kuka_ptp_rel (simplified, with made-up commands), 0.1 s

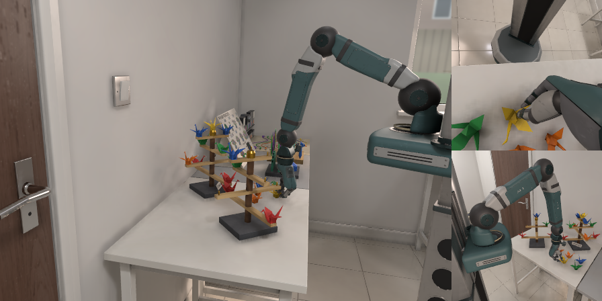R joints -10 55 113 12 -146, 488 45 29, 55 -24 -80, -73 33 -60, 0, tips 15 39 125, 16 57 126, 7 44 74. Torso joints 715. Base. Camera -158 1197 506, 61 -76 -23, -77 -64 3

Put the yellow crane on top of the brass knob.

PTP_REL {A1 -0.15, A2 -1.25, A3 0.80, A4 0.40, A5 0.64}
SET_middle({middle_x 0.0, middle_y 0.0, middle_z -1.1})
